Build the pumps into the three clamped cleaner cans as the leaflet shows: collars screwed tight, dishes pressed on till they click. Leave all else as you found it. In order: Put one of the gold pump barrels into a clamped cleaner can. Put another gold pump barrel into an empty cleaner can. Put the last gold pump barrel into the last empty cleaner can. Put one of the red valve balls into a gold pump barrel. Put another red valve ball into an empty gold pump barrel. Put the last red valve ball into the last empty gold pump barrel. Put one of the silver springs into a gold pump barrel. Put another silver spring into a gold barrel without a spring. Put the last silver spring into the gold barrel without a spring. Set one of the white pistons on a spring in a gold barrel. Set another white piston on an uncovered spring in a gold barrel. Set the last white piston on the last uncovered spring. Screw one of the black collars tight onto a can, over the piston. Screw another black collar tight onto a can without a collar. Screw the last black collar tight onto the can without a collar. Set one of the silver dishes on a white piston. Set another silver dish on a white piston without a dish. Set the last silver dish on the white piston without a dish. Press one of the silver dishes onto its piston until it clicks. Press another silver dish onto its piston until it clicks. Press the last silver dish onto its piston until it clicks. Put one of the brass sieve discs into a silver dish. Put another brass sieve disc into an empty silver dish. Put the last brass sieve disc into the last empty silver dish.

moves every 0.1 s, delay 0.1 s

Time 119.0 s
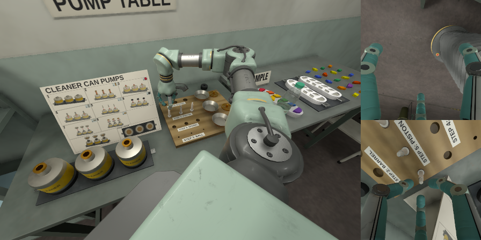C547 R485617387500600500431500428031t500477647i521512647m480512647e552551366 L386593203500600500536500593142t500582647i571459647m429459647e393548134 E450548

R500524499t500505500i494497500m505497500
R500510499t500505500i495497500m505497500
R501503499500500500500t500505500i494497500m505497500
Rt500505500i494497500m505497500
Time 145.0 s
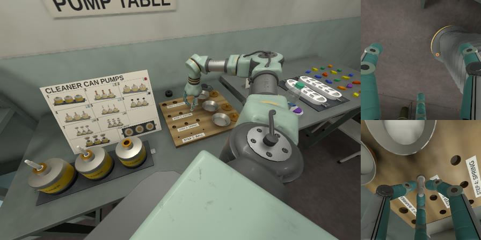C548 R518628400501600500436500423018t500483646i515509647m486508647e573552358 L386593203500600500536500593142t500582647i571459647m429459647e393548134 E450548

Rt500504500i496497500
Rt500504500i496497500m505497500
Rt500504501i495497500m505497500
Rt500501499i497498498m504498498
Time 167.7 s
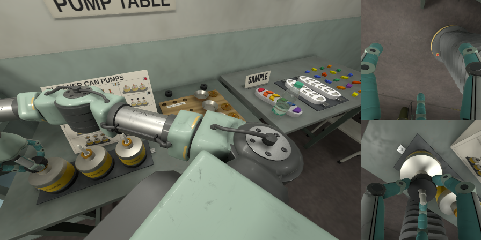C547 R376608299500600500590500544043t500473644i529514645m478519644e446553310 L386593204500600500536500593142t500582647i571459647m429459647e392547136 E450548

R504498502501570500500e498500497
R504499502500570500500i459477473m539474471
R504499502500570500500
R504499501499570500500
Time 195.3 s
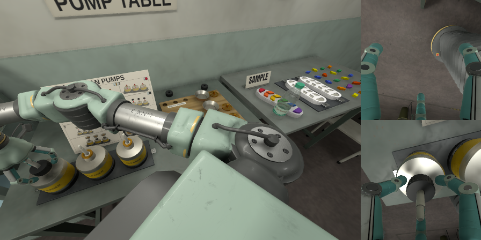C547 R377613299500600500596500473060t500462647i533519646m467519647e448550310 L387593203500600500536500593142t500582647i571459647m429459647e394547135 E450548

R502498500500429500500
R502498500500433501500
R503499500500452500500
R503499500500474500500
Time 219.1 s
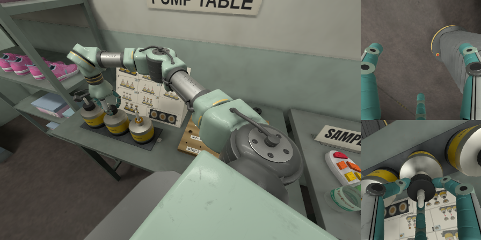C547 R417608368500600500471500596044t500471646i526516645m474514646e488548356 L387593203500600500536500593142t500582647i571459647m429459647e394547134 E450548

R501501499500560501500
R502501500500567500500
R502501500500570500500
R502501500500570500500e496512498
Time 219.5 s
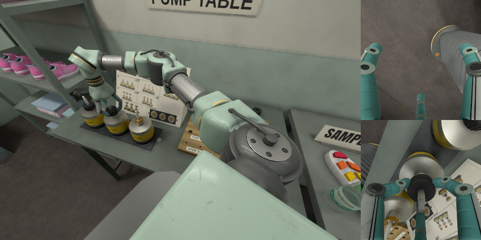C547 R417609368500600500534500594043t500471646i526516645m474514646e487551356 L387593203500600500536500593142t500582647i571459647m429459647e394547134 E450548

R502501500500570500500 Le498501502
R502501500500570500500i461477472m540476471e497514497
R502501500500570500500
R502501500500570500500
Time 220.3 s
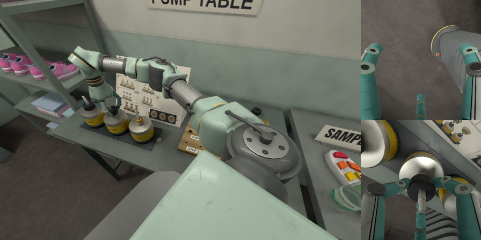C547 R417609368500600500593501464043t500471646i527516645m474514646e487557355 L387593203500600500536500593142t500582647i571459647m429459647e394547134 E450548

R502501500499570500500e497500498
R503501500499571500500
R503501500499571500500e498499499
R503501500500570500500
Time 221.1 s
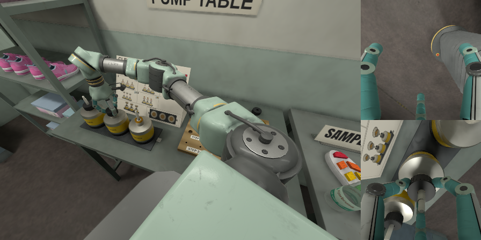C547 R417610369500600501462500407043t500471646i526516645m474514646e487558355 L387593203500600500536500593142t500582647i571459647m429459647e394547134 E450548

R503501500499570500500e497502498
R502501499500570500500e498501498
R502501499500570500500e498500498
R502501499500570500500
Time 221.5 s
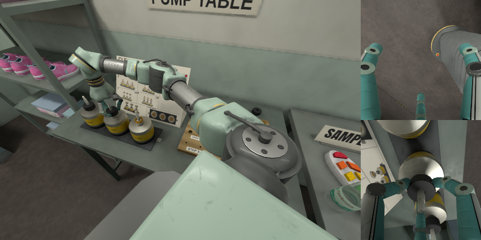C547 R417610369500600500407500462043t500471646i526516645m474514646e487559355 L387593203500600500536500593142t500582647i571459647m429459647e394547134 E450548

R502501499499570501500
R502501499499567501500
R502501499499548501500
R502501500500527500500
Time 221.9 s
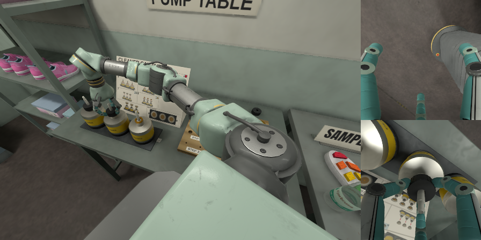C547 R417610368499600500407499538043t500471646i526516645m474514646e486561355 L387593203500600500536500593142t500582647i571459647m429459647e394547134 E450548

hold
hold
Rm540477471
hold
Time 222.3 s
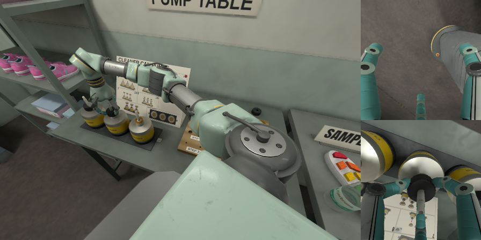C547 R417610368500600500414500552043t500471646i527516645m474515646e486562355 L387593203500600500536500593142t500582647i571459647m429459647e394547134 E450548

R502501500500499500500t500518493i477487489m523487489
R501501500500497500500t500499500i499500500m500499500
R501501500500494500500t500498500i501501500m499500500
R501501500500491500500t500498500i502501500m498501500
R501501500500483500500t500497500i503501500m498502500
R501500499500473500500t500495500i504502500m495504500
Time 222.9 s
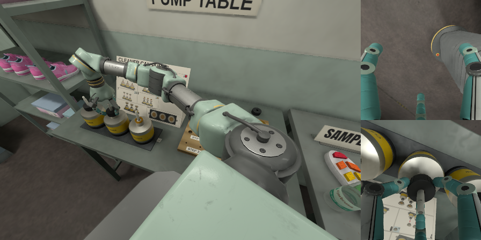C547 R417611368500600500412500547049t500468646i528517646m472515646e486561355 L387593203500600500536500593142t500582647i571459647m429459647e394547134 E450548

R502499499500459500500t500494500i505502500m495504500
R502498499500445500500i502501500m496503500
R502498500500435500500t500498501i501500501
R502498500500430500500
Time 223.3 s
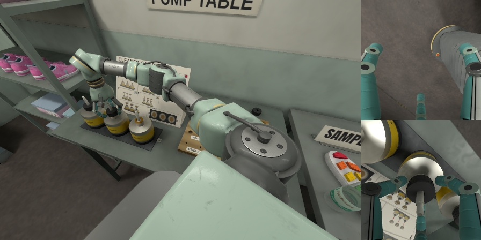C547 R417611368500600500400500509060t500462646i533519646m467519646e487560355 L387593203500600500536500593142t500582647i571459647m429459647e394547134 E450548

R502499500500429500500
R502498500500428500500m501500500
R502498500500428500500
R502498500500427500500
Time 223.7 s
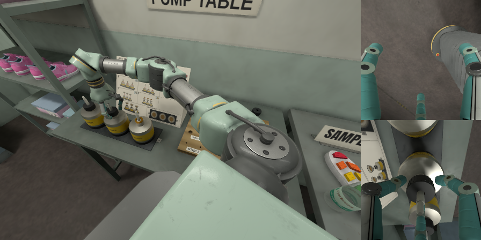C547 R417611368500600500425500434061t500462647i533519647m466519646e487556356 L387593203500600500536500593142t500582647i571459647m429459647e394547134 E450548

R502499500500427500500
R502499500500427500500
R502499500500428500500
R502499500500428500500
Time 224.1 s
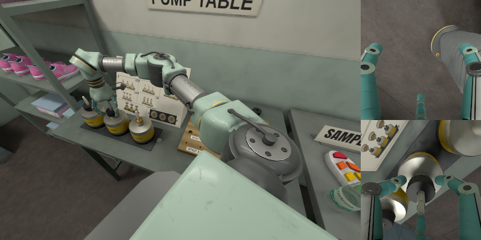C547 R417611368500600500498500400060t500462647i533519647m467519646e487552356 L387593203500600500536500593142t500582647i571459647m429459647e394547134 E450548

R502498500500428500500e497494498
R502498499500427500500
R501499499500427500500
R501498499500427500500
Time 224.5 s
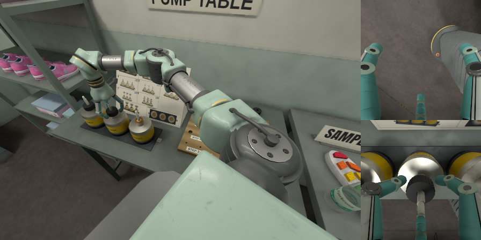C547 R417611368500600500572500431060t500462647i533519647m467519646e487549356 L387593203500600500536500593142t500582647i571459647m429459647e394547134 E450548

R502499500500428500500
R502499500500428500500
R502499500500428500500
R502499500500427500500
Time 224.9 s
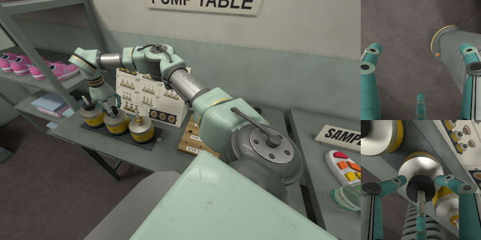C547 R417610368500600500600500507060t500462647i533519647m467519646e487546356 L387592203500600500536500593142t500582647i571459647m429459647e394547134 E450548

R502498500500427500500
R502498500500427500500
R502499500500428500500
R502499500500428500500
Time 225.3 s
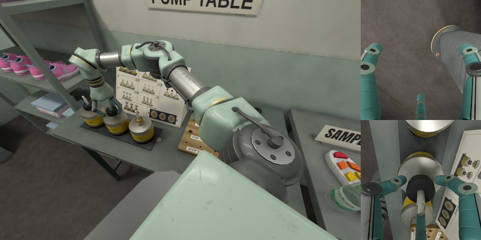C547 R417610368500600500562500578060t500462647i533519647m467519646e487543355 L387593203500600500536500593142t500582647i571459647m429459647e394547134 E450548

R502499500500428500500
R502498500500427500500
R502499499500439500500
R502499499500462500500
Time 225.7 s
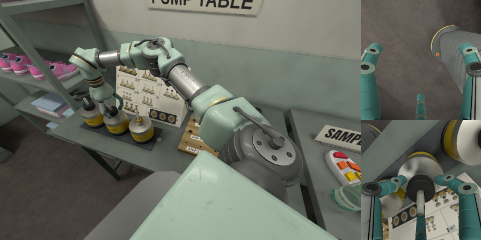C547 R417610368500600500485500599060t500462647i533519647m467519646e487541355 L387593203500600500536500593142t500582647i571459647m429459647e394547134 E450548

R502499500500483500500
hold
hold
hold
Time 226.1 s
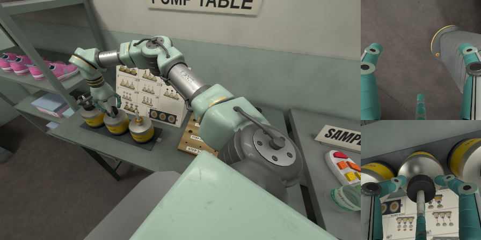C547 R417610368500600500453500588060t500462647i533519647m467519646e486541355 L387593203500600500536500593142t500582647i571459647m429459647e394547134 E450548

R502499499500502500500t500505500i496498500m503498500
R501499499500504500500t500506500m504497500e497505498
R501499499500507500500t500506500i496497500e497505498
R502499500500511500500t500506500i496497500m504498500
R502499500500521500500t500506500i496497500m504498500
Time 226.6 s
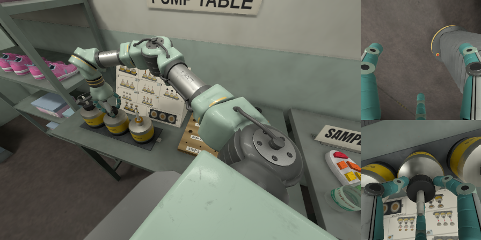C547 R417610368500600500456500590051t500467647i529517647m470517646e486541355 L387592203500600500536500593142t500582647i571459647m429459647e394547134 E450548

R502499500500533501500t500501500i495498500m504498500
R502499500500548501500t500502499i498500499m500499500
R502499500500559501500t500515494i482491492m516490493
R502499500499566500500t500529487i467482481m531481482
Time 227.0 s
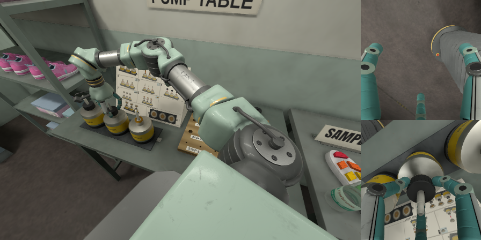C547 R417610368500600500487499599047t500469647i528515647m472516647e487542355 L387592203500600500536500593142t500582647i571459647m429459647e394547134 E450548

R502499500499569500500t500537479i457477469m541476470
R502498500500570500500t500536480i458477470m540476471
R502498500500571500500e498509499
R503498500500571500500t500535481
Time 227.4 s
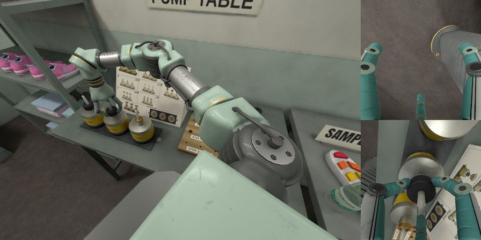C547 R417610368500600500559500581043t500472646i526514646m475516646e487543355 L387592203500600500536500593142t500582647i571459647m429459647e394547134 E450548

R503498500500571500500
R503498500500570500500
R503498500500570500500
R503498500500571500500
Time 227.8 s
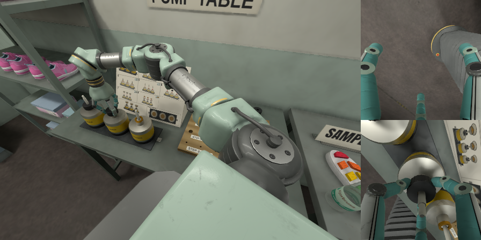C547 R417610368500600500599500513043t500472646i526514646m475516646e487545356 L387592203500600500536500593142t500582647i571459647m429459647e394547134 E450548

R503498500500571500500
R503498499500571500500
R503498499500570500500e497511499
R503498499500570500500
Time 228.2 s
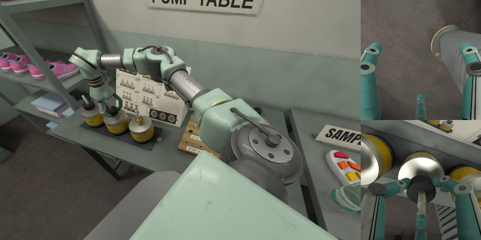C547 R417610368500600500578500438043t500472646i526514646m475516646e488547356 L387592203500600500536500593142t500582647i571459647m429459647e394547134 E450548

R503498499500570500500
R502498499500571500500
R502498499500571500500
R502498499500571501500
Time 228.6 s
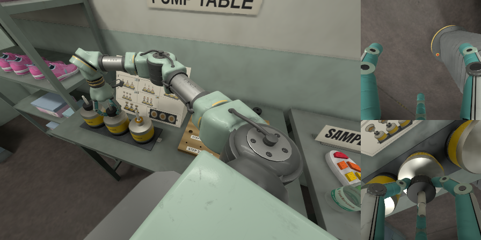C548 R417611368500600500509500400043t500472646i526514646m475516646e488551356 L387592203500600500536500593142t500582647i571459647m429459647e394547134 E450548

R502498499500570501500
R502498499500570500500m538475471
R502498499500570500500
R502498499500571500500e495513496
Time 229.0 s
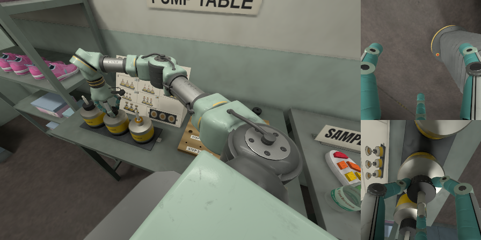C548 R417611368500600500435500424043t500472646i526514646m475516646e487554356 L387592203500600500536500593142t500582647i571459647m429459647e394547134 E450548

R502498499500571501500
R501498499500571501500
R501498500500567501500
R501498500500548500500
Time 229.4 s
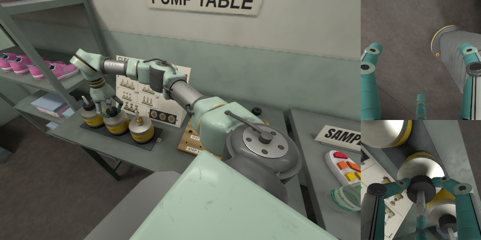C547 R417611368500600500400500495043t500472646i526514646m474515646e487559355 L387593203500600500536500593142t500582647i571459647m429459647e394547134 E450548

R501498500500526500500
hold
hold
hold
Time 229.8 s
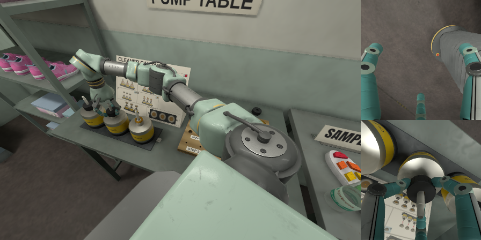C547 R417611368500600500407500536043t500472646i526514646m474515646e486560355 L387593203500600500536500593142t500582647i571459647m429459647e394547134 E450548

hold
R502498500500498500500t500519492i476487489m522486489
R502498500500495500500t500499500i499500500m501500500
R502498500500492500500t500498500i501501500m499501500
R502498500500488500500t500498500i502501500m498501500
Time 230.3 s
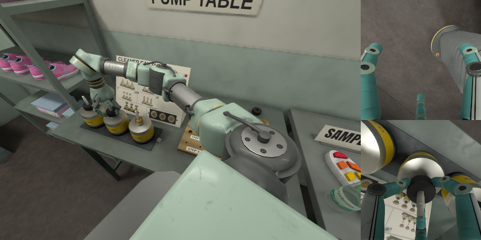C547 R417611368500600500406500535044t500471646i526515646m474515646e486560355 L387593203500600500536500593142t500582647i571459647m429459647e394547134 E450548

R502499500500479500500t500498500i503501500m498502500
R502499500500467500500t500495500i504502500m496503500
R502499500500453500500t500494500i504502500m496503500
R502499500500441500500m497501500
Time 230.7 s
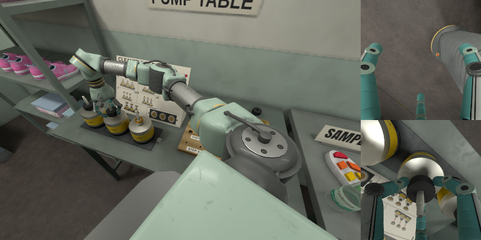C547 R417611368500600500401500515052t500467646i530516646m470517646e487559355 L387593203500600500536500593142t500582647i571459647m429459647e394547134 E450548

R502499500500433501500t500498500
R502498500500430501500
R502499500500429500500i500501500
R501498500500429500500
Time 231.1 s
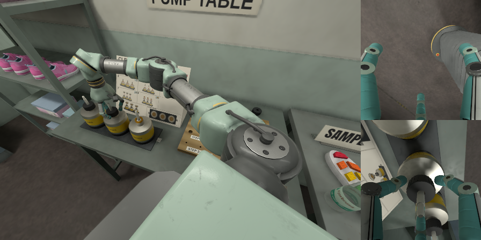C547 R417611368500600500415500447059t500462646i532518646m468518646e487556356 L387593203500600500536500593142t500582647i571459647m429459647e394547134 E450548

R501498500500429500500
R501499499500429500500
R502499499500430500500
R502499499500430500500
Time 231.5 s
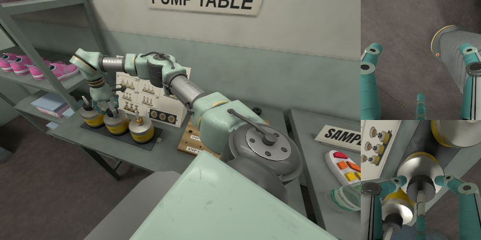C547 R417611368500600500480500402059t500462646i532519646m468518646e487552356 L387593203500600500536500593142t500582647i571459647m429459647e394547134 E450548

R502498500500429500500e497496499
R502498500500429500500
R502499500500429500500
R502499500500429501500
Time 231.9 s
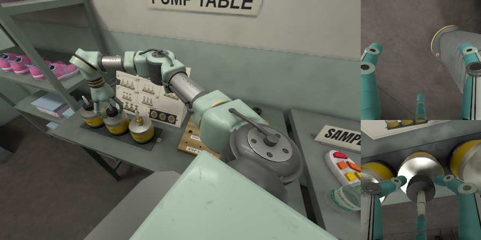C547 R417611368500600500557500418059t500462646i532519646m468518646e487550356 L387593203500600500536500593142t500582647i571459647m429459647e394547134 E450548

R502499500500429501500
R502499500500429500500
R502499499500429500500
R501498499500429500500
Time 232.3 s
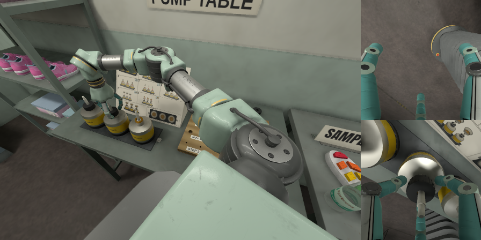C547 R417611368500600500599500485059t500462646i532519646m468518646e487547356 L387593203500600500536500593142t500582647i571459647m429459647e394547134 E450548

R502498500500429501500
R502499500500429500500
R502499500500429500500
R502499500500429500500
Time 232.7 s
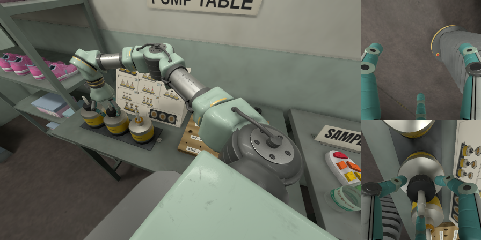C547 R417611368500600500579500562059t500462646i532519646m468518646e487545356 L387593203500600500536500593142t500582647i571459647m429459647e394547134 E450548

R502498500500430500500
R502499500500430500500
R502499500500429500500
R502499500500433501500
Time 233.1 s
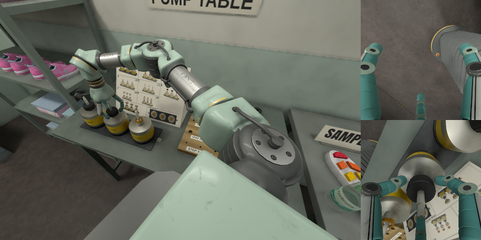C547 R417611368500600500510500599059t500462646i532519646m468518646e486543355 L387593203500600500536500593142t500582647i571459647m429459647e394547134 E450548

R502498500500451500500
hold
R502499500500490500500
hold
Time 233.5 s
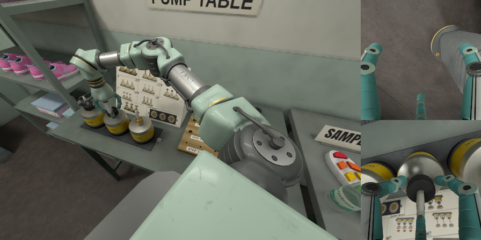C547 R417611368500600500451500587059t500462646i532519646m468518646e486541355 L387593203500600500536500593142t500582647i571459647m429459647e394547134 E450548

hold
hold
R502499499500502500500t500505500i496497500m504498500
R502499499500505500500
R502499499500508500500t500505500
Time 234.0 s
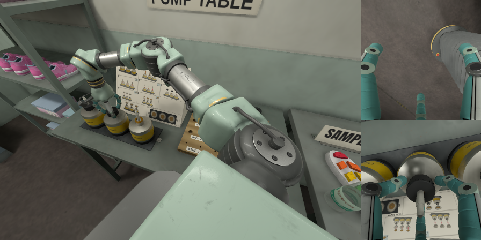C547 R417611368500600500449500586058t500463646i532518646m468518646e486541355 L387593203500600500536500593142t500582647i571459647m429459647e394547134 E450548

R502499500500512500500t500505500i496498500m504498500
R502499500500521500500t500505500i496498500
R502499500500532500500t500501500i499500500m499500500
R502499500500547500500t500513495i483491493m516490494e498507499
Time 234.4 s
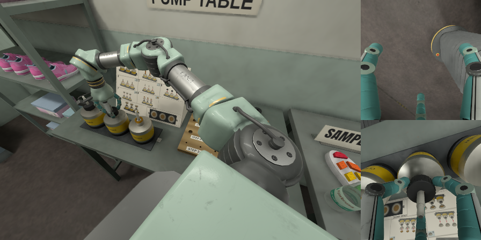C547 R417611368500600500461500592049t500468647i529516647m472517646e486541355 L387593203500600500536500593142t500582647i571459647m429459647e394547134 E450548

R502499500500559501500t500526488i467482481m531481482
R502499500500567501500t500535481i458476470m541476471
R502498500500570501500
R502498500500571500500i459478471m539477472
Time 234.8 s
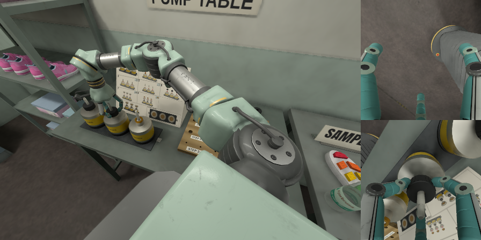C547 R417612368500600500519500598044t500471646i527515646m474515645e487543355 L387593203500600500536500593142t500582647i571459647m429459647e394547134 E450548

R502498500500571500500
R502498500500571500500
R502498500500571500500
R503498500500571501500e498510500
